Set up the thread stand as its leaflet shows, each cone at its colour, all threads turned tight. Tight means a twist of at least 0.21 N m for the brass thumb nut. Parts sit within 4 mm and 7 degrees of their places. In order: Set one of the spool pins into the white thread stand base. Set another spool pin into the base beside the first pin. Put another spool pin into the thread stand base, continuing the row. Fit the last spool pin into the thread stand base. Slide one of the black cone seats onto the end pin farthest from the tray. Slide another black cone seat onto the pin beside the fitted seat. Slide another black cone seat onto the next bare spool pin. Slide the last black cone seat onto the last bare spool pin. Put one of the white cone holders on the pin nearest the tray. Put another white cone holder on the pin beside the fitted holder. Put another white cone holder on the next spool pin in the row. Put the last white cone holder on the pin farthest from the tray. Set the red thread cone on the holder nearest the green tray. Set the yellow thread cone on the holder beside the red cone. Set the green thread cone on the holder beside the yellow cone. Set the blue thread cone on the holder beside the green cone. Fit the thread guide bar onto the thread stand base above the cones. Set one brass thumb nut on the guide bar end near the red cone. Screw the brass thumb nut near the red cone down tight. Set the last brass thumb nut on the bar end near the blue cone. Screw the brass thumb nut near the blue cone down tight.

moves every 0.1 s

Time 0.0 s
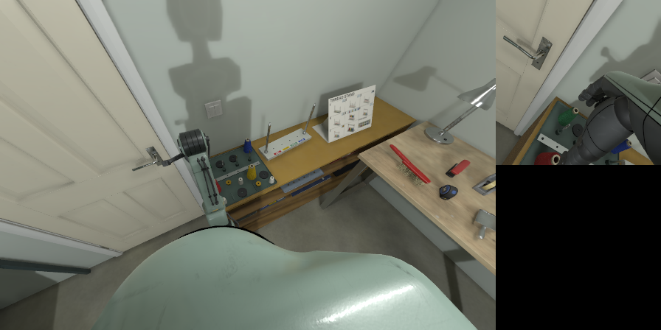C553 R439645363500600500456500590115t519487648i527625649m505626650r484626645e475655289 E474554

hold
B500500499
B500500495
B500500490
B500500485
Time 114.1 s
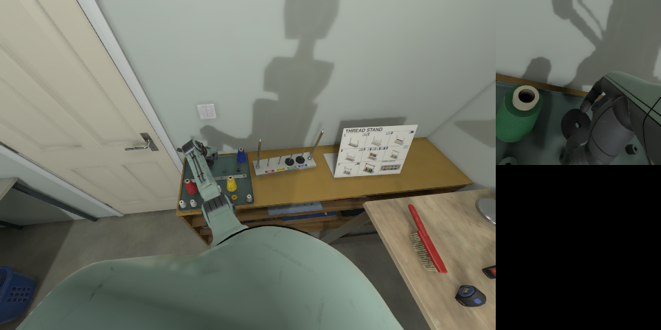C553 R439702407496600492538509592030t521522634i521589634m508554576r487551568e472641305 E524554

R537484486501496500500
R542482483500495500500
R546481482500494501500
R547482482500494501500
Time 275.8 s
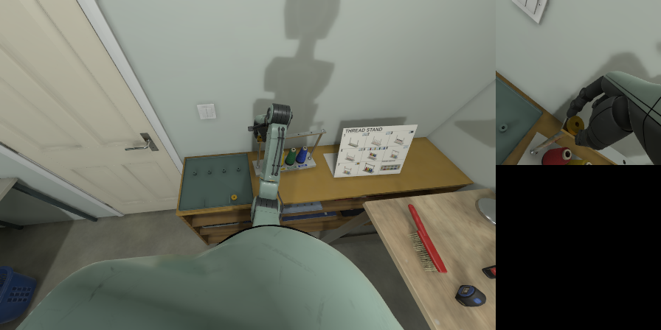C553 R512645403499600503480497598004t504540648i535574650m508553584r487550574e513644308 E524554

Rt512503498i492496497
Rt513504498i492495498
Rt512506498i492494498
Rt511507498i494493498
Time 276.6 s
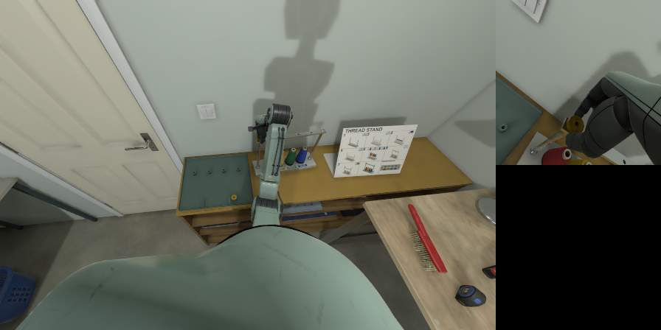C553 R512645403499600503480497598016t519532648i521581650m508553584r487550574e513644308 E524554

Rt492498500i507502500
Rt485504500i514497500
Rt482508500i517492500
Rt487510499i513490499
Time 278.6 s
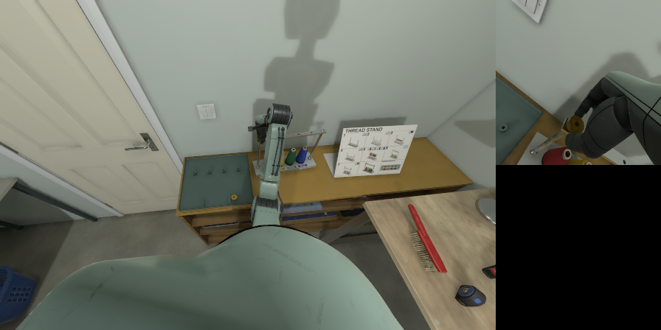C553 R512645403499600503480497598018t519531648i521582650m508553584r487550574e513644308 E524554

Rt488501500i512499500
Rt482507500i516494500
Rt483510500i515491500
Rt492510500i508491500
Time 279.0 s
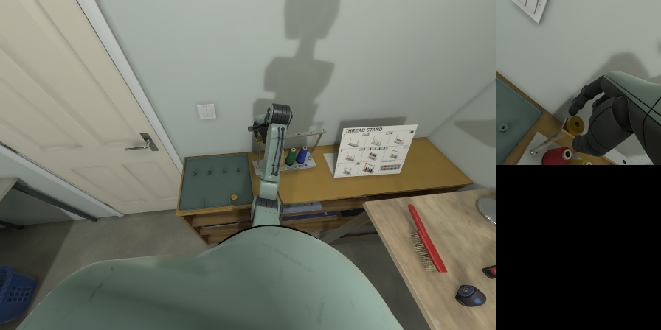C553 R512645403499600503480497598012t502535648i537578650m508553584r487550574e513644308 E524554

R500500500t501510500i500491499
Rt508510499i495490498
Rt509507500i494492498
Rt508505500i495494499
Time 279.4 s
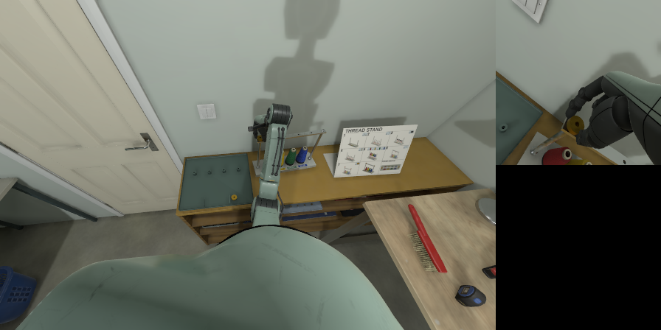C553 R512645403499600503480497598001t502542648i538571650m508553584r487550574e513644308 E524554

R500500500t509504500i495495499
Rt509504499i494496498
Rt511503498i493496497
Rt512504498i492496497
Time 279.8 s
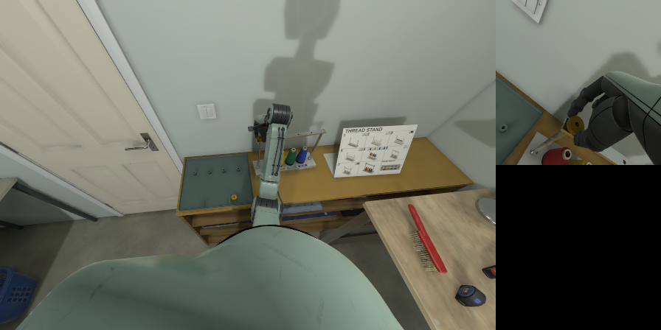C553 R512645403499600503480497598006t506539648i533575650m508553584r487550574e513644308 E524554

Rt513505498i492495498
Rt512506498i492494498
Rt511508498i494493498
Rt505499500i495501500
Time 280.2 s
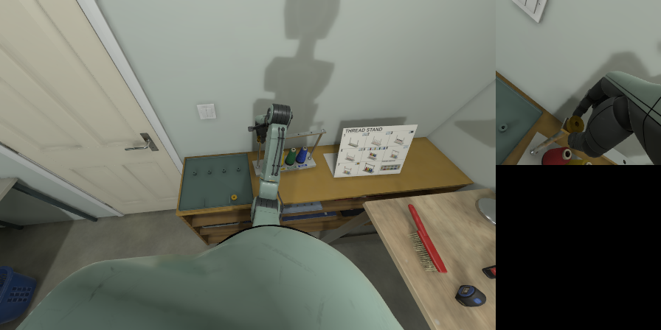C553 R512645403499600503480497598013t516534648i523579650m508553584r487550574e513644308 E524554

Rt503498500i498503500
Rt502496500i500505500
Rt499497500i503504500
Rt492499500i509501500
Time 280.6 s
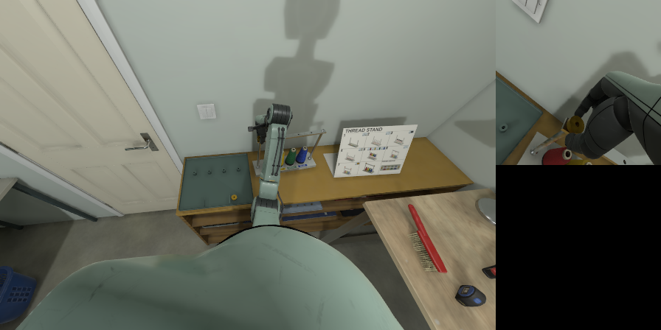C553 R512645403499600503480497598019t519531648i522583650m508553584r487550574e513644308 E524554

Rt484504500i515495500
Rt482509500i516491500
Rt488510499i511491499
Rt497510499i502491499
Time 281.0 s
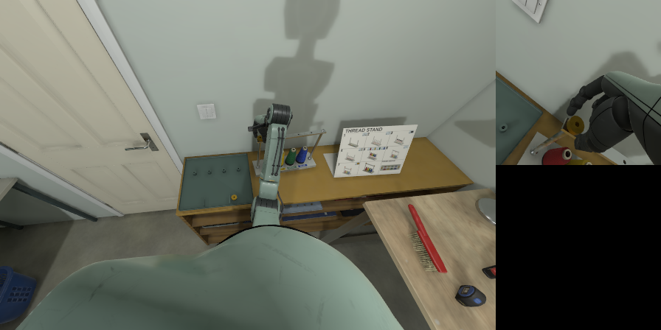C553 R512645403499600503480497598009t500537649i539576650m508553584r487550574e513644308 E524554

Rt505510499i496491498
Rt508510499i494490498
Rt508505500i495494499
Rt508504500
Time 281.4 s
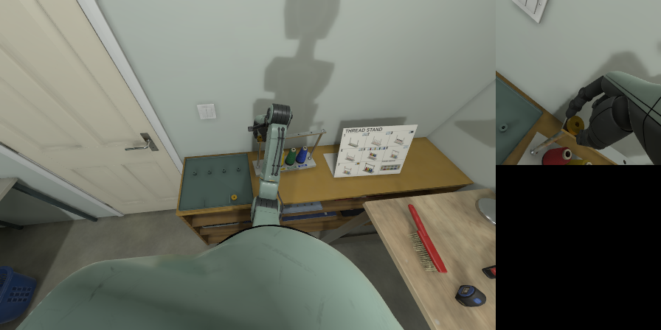C553 R512645403499600503480497598001t502542648i537572650m508553584r487550574e513644308 E524554

Rt509503500i494496498
Rt510503499i493496497
Rt512504499i492496498
Rt513504498i492495498
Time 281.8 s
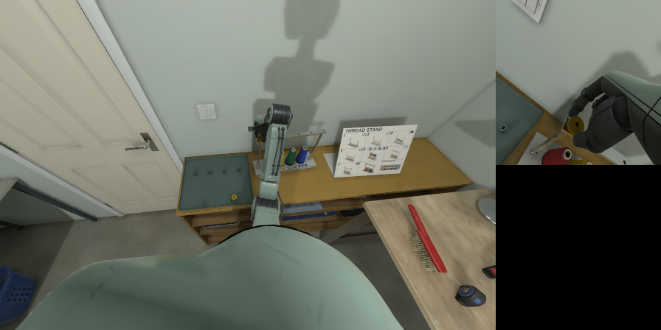C553 R512645403499600503480497598008t507538648i531576650m508553584r487550574e513644308 E524554

Rt513506498i493494498
Rt512507498i493493498
hold
Rt504499500i496502500
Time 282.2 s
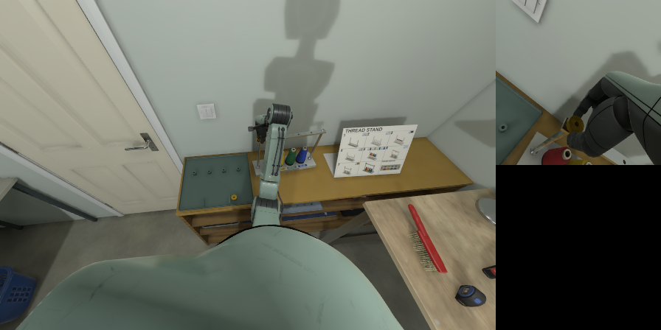C553 R513645403499600503480497598013t518534649i522579650m508553584r487550574e513644308 E524554

Rt502496500i499505500
Rt500495500
Rt494498499i506502499
Rt487502500i513498500
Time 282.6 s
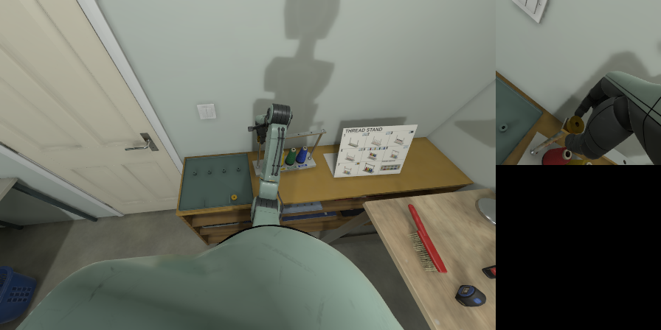C553 R512645403499600503480497598019t518530649i522583650m508553584r487550574e513644308 E524554

Rt482508500i517493500
Rt485509500i515491500
Rt493510499i506491499
Rt503510499i499491498
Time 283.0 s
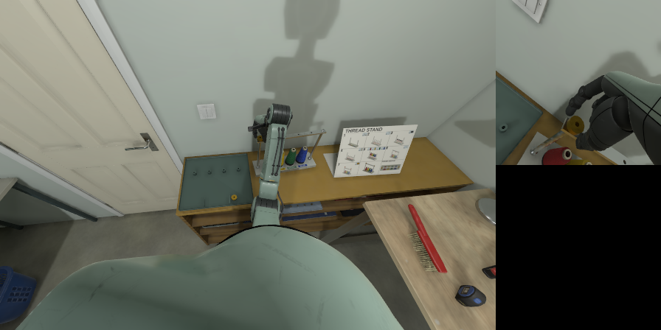C553 R512645403499600503480497598006t499538648i540575650m508553584r487550574e513644308 E524554

Rt508510499i494490498
Rt509506500i495493499
Ri495495499
Rt509504500i495495498
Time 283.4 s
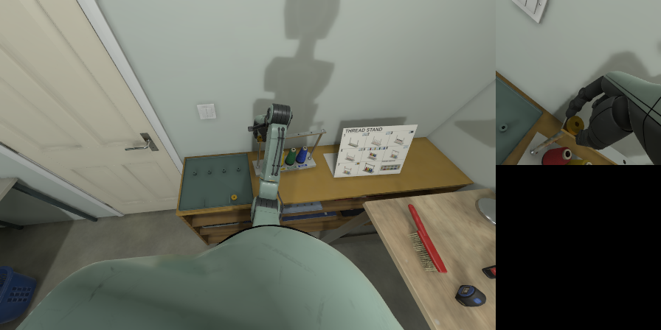C553 R512645403499600503480497598002t503542648i537572650m508553584r487550574e513644308 E524554

Rt510503499i494496498
Rt511503499i492496498
Rt512504498i491496497
Rt512505498i491495497
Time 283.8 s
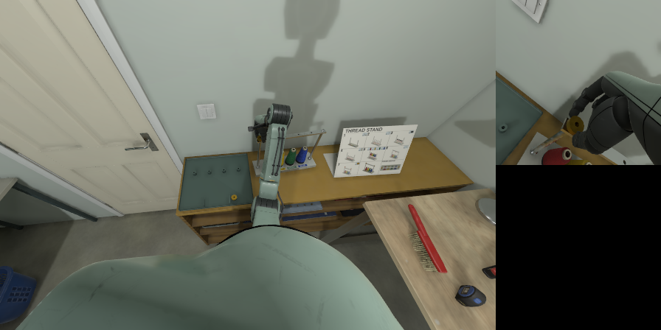C553 R512645403499600503480497598009t509537648i530577650m508553584r487550574e513644308 E524554

Rt512507498i493494498
Rt511508498i495493498
Rt505499500i496501500
Rt503497500i498503500
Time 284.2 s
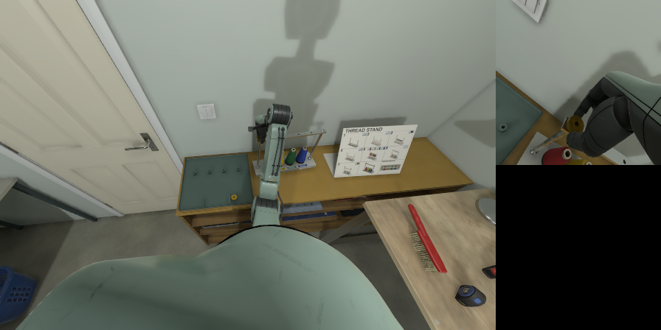C553 R513645403499600503480497598013t518534649i521580650m508553584r487550574e513644308 E524554

R499500500t501495500i499505500
Rt497497500i503503500
Rt490500500i511500500
Rt483506500i516495500
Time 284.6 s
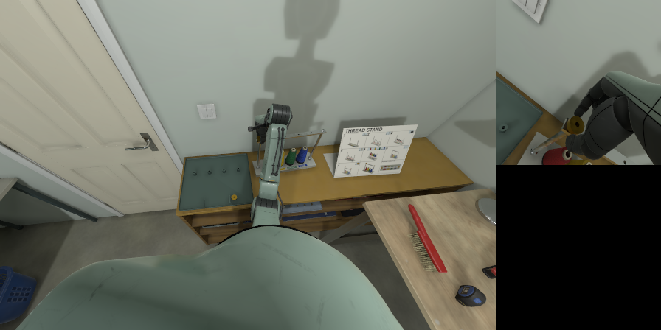C553 R512645403500600503480497598019t515530649i525583650m508553584r487550574e513644308 E524554

Rt483510500i516491500
Rt490510500i509491500
Rt499510499i501491499
Rt507510499i496490498
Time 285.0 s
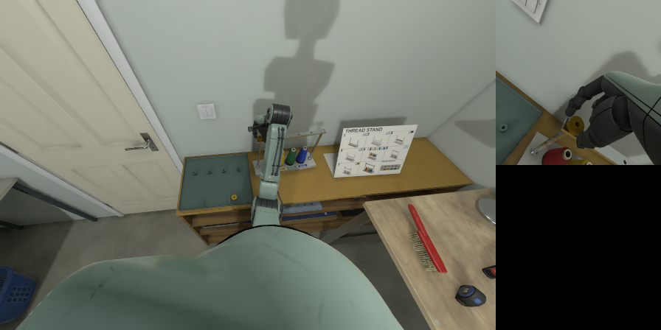C553 R512645403500600503480497598004t500540649i539573650m508553584r487550574e513644308 E524554

Rt508509499i494491498
Rt508505500i495494499
Rt509504500
Rt510503499i494495498
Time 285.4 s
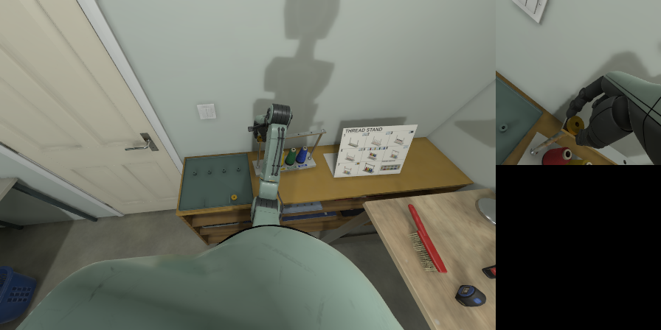C553 R512645403499600503480497598002t503542648i536573651m508553584r487550574e513644308 E524554

Rt511503499i493496498
Rt512503498i492496497
Rt513505498i492495497
Rt512506498i492494497
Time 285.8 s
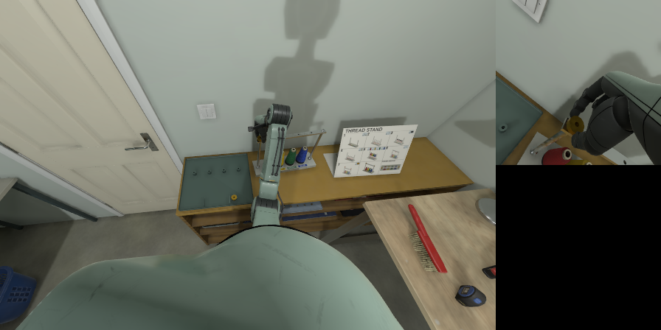C553 R512646403499600503480497598010t510536648i529577650m508553584r487550574e513644308 E524554

Rt511507498i493493498
Rt509508498
Rt504498500i497502500
Rt502496500i499505500
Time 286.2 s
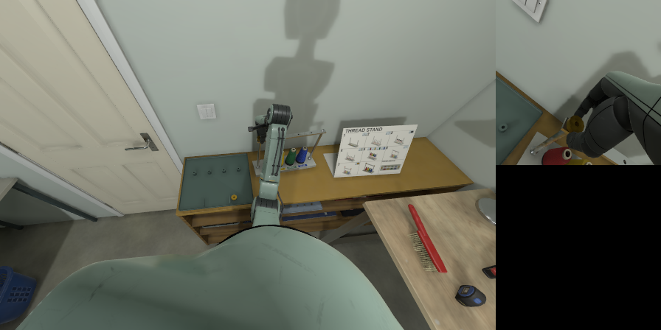C553 R512646403499600503480497598014t518533648i521579650m508553584r487550574e513644308 E524554

Rt500496500i502505500
Rt493498500i508502500
Rt485503500i514497500
Rt482508500i517492500
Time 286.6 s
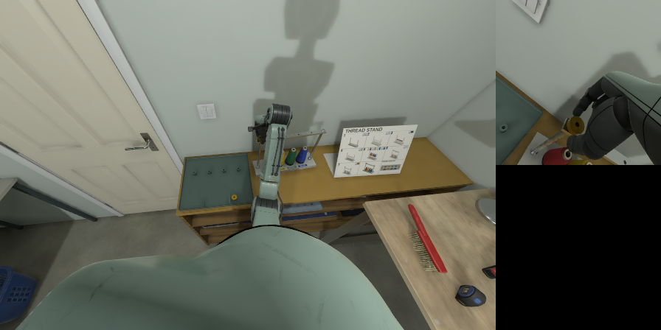C553 R512645403500600503480497598019t512530649i528583650m508553584r487550574e513644308 E524554

Rt487510500i513491500
Rt496510499i505491499
Rt504510499i497490498
Rt508510499i494490498
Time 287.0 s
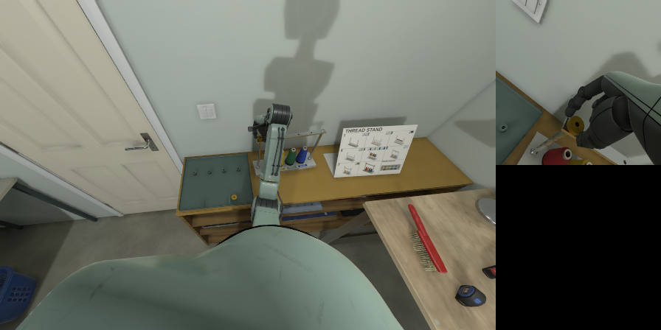C553 R512645403500600503480497598002t501541648i539572650m508553584r487550574e513644308 E524554

Rt508506500i495494499
Rt508504500i495495499
Rt509504500i494496498
Rt510503499i493496498
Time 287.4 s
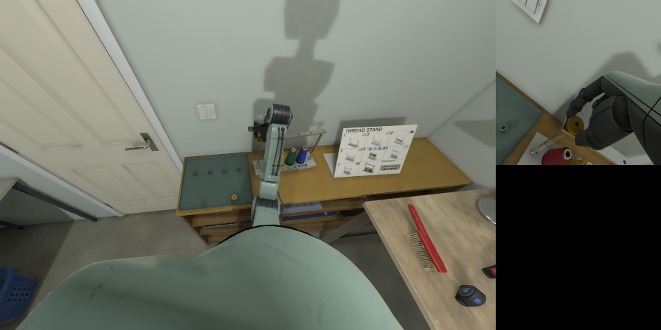C553 R512645403499600503480497598003t504540648i536573650m508553584r487550574e513644308 E524554

Rt511504498i492496497
Rt512504498i492496498
Rt513506498i492495498
Rt512507498i493494498
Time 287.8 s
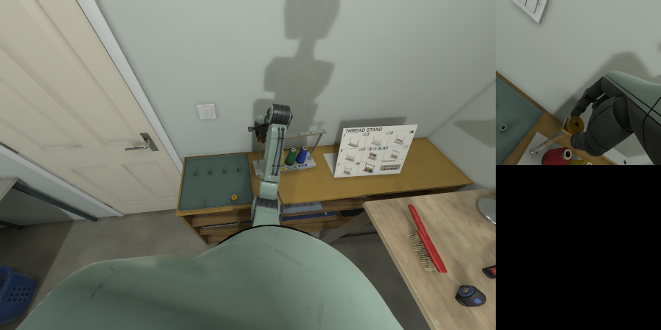C553 R512646403499600503480497598011t512535648i527578650m508553584r487550574e513644308 E524554

Rt510508498i495493498
Rt505499500i497501500
Rt503496500i499504500
Rt501496500i500505500
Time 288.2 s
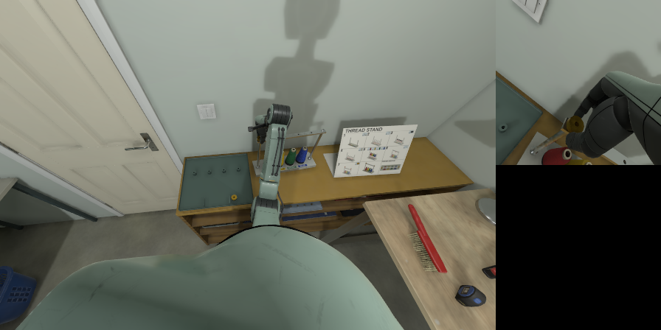C553 R512646403499600503480497598015t519532649i521580650m508553584r487550574e513644308 E524554

Rt496497500i505503500
Rt488501500i512499500
Rt482507500i516494500
Rt483510500i515491500
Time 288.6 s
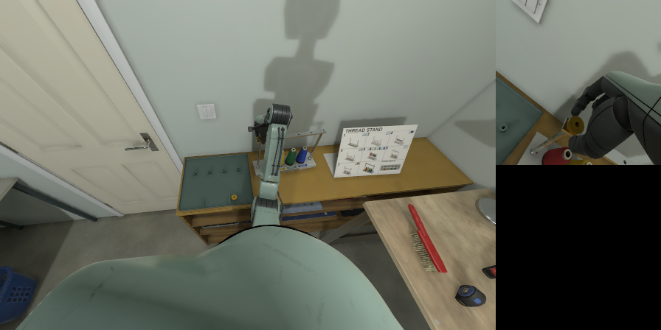C553 R512645403499600503480497598017t509531649i532581650m508553584r487550574e513644308 E524554

Rt491510499i507491499
Rt501510499i500491499
Rt508510499i495490498
Rt509506500i495493499
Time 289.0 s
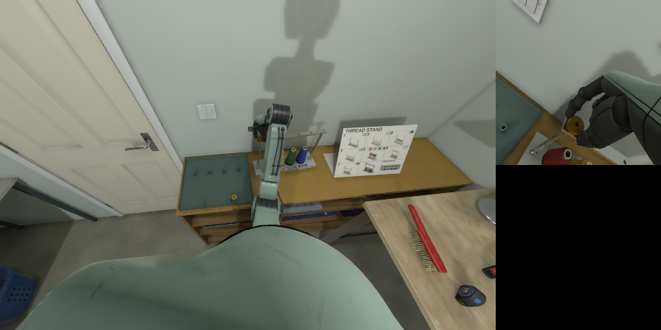C553 R512645403500600503480497598001t501542648i538571650m508553584r487550574e513644308 E524554

Ri495494498
Rt509504500i495495498
R500501500t510504499i494496498
Rt511503499i493496498
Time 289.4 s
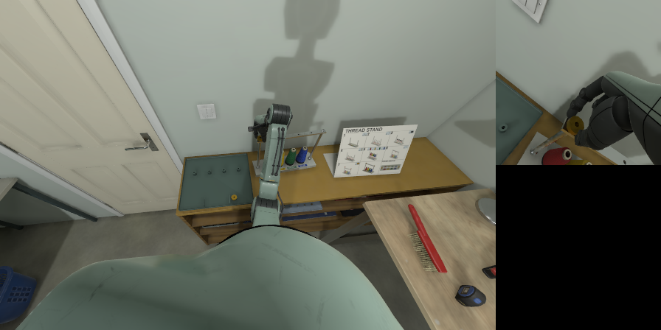C553 R512645403499600503480497598004t505540649i535573650m508553584r487550574e513644308 E524554

Rt512504498i492496497
Rt513505498i492495497
Rt512506498i492494498
Rt511507498i493493498
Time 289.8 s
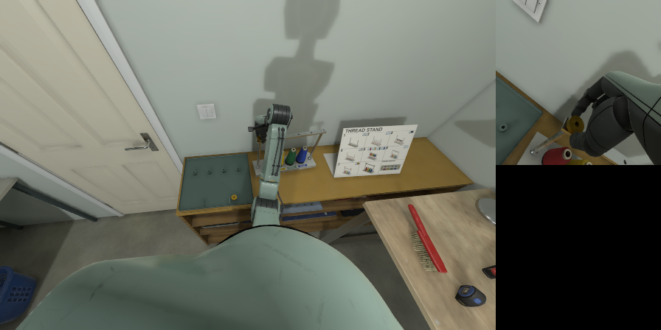C553 R513646403499600503480497598012t514535648i526578650m508553584r487550574e513644308 E524554

Rt506499500i495501500
Rt504497500i498503500
Rt502496500i500505500
Rt498497500i502504500
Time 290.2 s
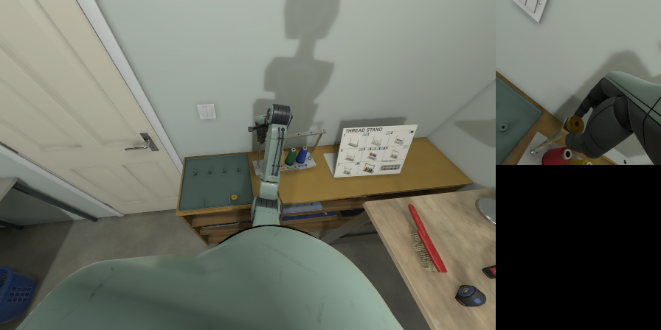C553 R512646403499600503480497598017t519531648i521582650m508553584r487550574e513644308 E524554

Rt491500500i509501500
Rt484504500i515495500
Rt483509500i517491500
Rt488510500i511491500
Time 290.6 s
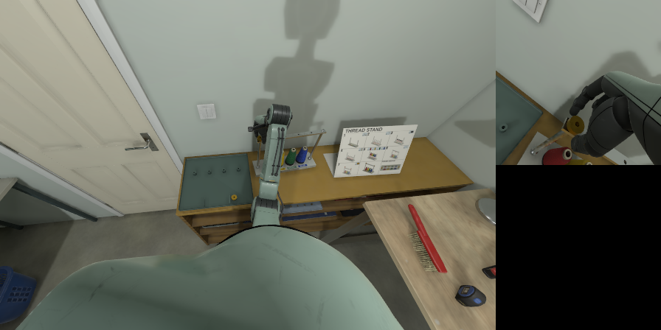C553 R512646403499600503480497598014t505533649i536579650m508553584r487550574e513644308 E524554

Rt497510499i503491499
Rt505510499i496490498
Rt508510499i494490498
Rt508505500i495494499
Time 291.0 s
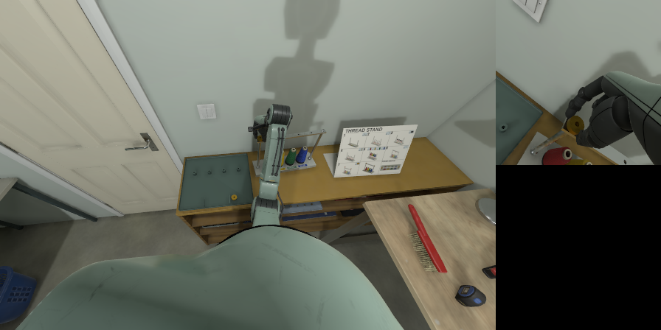C553 R512646403499600503480497598000t502543648i538571650m508553584r487550574e513644308 E524554

Rt508504500i495495499
Rt509503500i494496498
Rt511503499i493496498
Rt512503498i492496497
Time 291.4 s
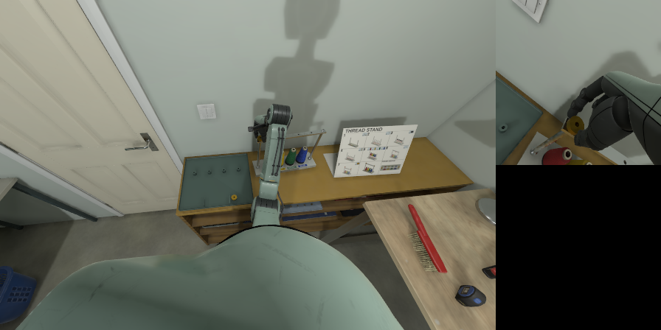C553 R512646403499600503480497598005t505539649i534574651m508553584r487550574e513644308 E524554

Rt513504498i492495497
Rt512506498i492494498
Rt511507498i493493498
Rt509508498
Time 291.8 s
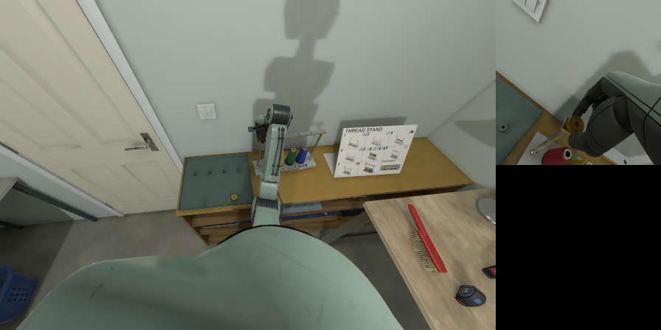C553 R513646403499600503480497598012t515534648i523579650m508553584r487550574e513644308 E524554

Rt504499500i497502500
Rt502496500i499505500
Rt501496500i501505500
Rt495498500i506503500
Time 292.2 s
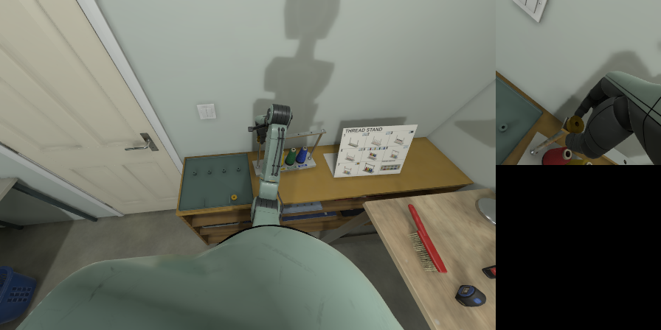C553 R512646403499600503480497598018t519531649i521583650m508553584r487550574e513644308 E524554

Rt487502500i513498500
Rt482507500i517493500
Rt484510499i514491499
Rt493510499i506491499
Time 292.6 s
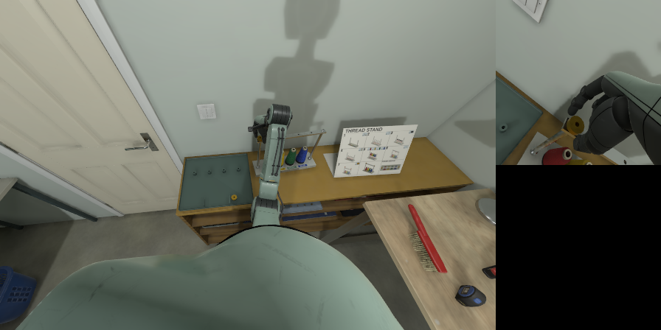C553 R512646403499600503480497598011t501535649i538578650m508553584r487550574e513644308 E524554

Rt502510500i498490499
Rt508510499i494490498
Rt509506500i495493499
Rt508504500
